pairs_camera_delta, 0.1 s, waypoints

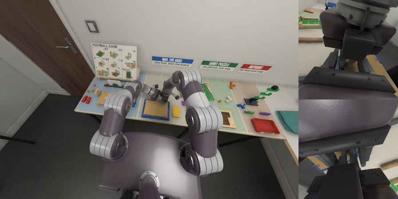R 138 18 881, 1 54 84, 37 -78 50, 15. L 139 6 859, 87 48 10, -38 78 -50, 58. Base. Camera 801, 0 -54 -84

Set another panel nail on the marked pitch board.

R: position x=+0 y=-11 z=-17 rotation rx=+0.2 ry=-0.3 rz=-0.6 | L: position x=-30 y=-19 z=-11 rotation rx=+0.0 ry=-0.6 rz=-0.1 | base forward=+0 left=+0 turn_left=+0.0
